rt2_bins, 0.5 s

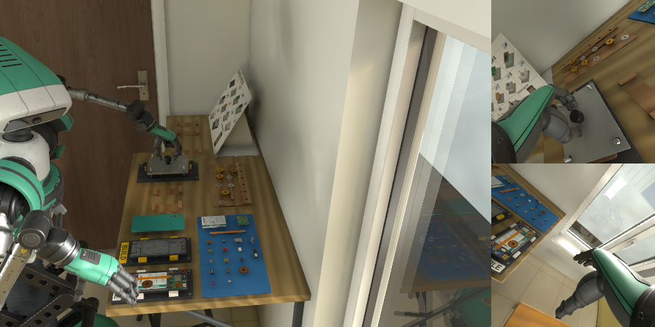R 322 -435 1029, 0 0 -100, 100 0 0, 96, tips 15 -12 123, 21 106 124, 4 106 125, -13 107 122, -28 104 102. L 435 392 921, 0 1 -100, -100 -7 0, 38, tips 15 -20 125, 24 -73 125, 7 -73 126, -10 -40 66, -21 -39 59. Base. Camera 507 -1190 1761, 13 87 -48, 99 -13 3

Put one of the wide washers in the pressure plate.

0 128 128 128 128 128 128 0 128 128 128 128 128 128 128 128 128 128 128 128 128 128 128 128 128 156 128 128 128 155 128 128 128 128 128 128 128 128 128 128 128 128 128 128 128 128 128 128
